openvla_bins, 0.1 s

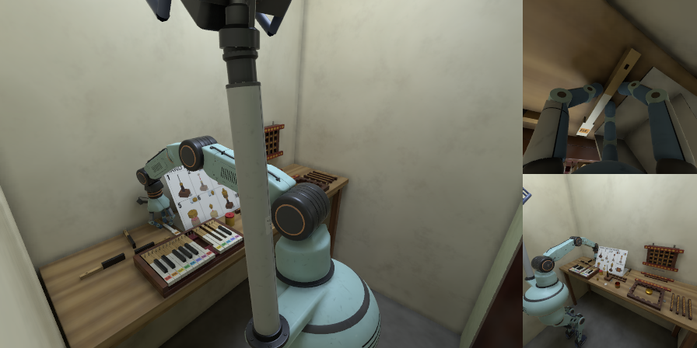R -439 226 1134, 8 89 45, 65 -38 66, 27, tips 0 -21 145, 19 11 146, -19 11 146. Base. Camera 649, 1 -93 -37

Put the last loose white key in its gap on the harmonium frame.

128 128 128 128 128 128 37 128 130 128 128 128 128 129 127 128 128 128 128
